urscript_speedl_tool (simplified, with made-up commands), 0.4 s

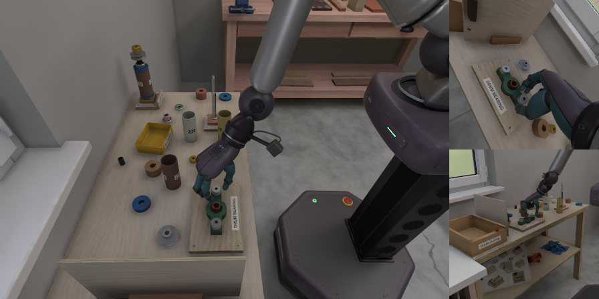R -11 518 377, 1 100 -1, -84 0 -55, 33, tips 16 23 124, 24 71 125, 7 71 125, -10 41 62, -21 39 56. Base. Camera 572, 1 70 71, 100 -2 0

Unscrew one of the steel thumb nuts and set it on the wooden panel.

speedl(in_tool([-0.002, 0.000, -0.001, -0.02, -0.01, 1.78]), a=5)
rq_move(167)
set_thumb([-0.002, 0.001, 0.001])
set_index([0.000, 0.000, 0.000])
set_middle([0.000, 0.000, 0.000])
set_ring([-0.001, -0.001, 0.004])
set_little([-0.001, -0.001, 0.005])
set_base([0.000, 0.000, 0.000])
